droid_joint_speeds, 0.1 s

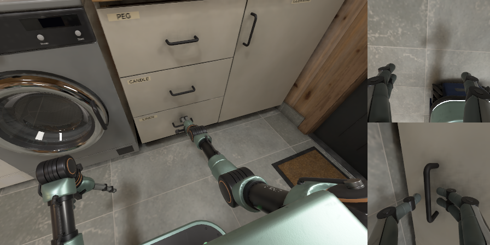R joints 26 1 51 3 -22 -2, 725 -246 220, 81 0 -59, 59 1 81, 30, tips 0 -24 145, 12 23 147, -12 23 147. L joints 6 0 109 0 -115 90, 432 237 295, 0 0 -100, 0 -100 0, 126, tips 0 75 145, 12 -74 147, -12 -74 147. Torso joints 190. Base. Head -20 48. Camera 126 -27 949, 63 -23 -74, -34 -94 0

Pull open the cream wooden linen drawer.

[0.00, 0.00, 0.00, 0.00, 0.00, 0.00, 0.77, 0.000, 0.025, 0.002, 0.000, -0.028, 0.001, 0.000, -0.028, 0.001, 0.00, 0.00, 0.00, 0.00, 0.00, 0.00, 0.00, 0.000, 0.000, 0.000, 0.000, 0.000, 0.000, 0.000, 0.000, 0.000, 0.000, 0.000, 0.000, 0.00, 0.00, 0.00]
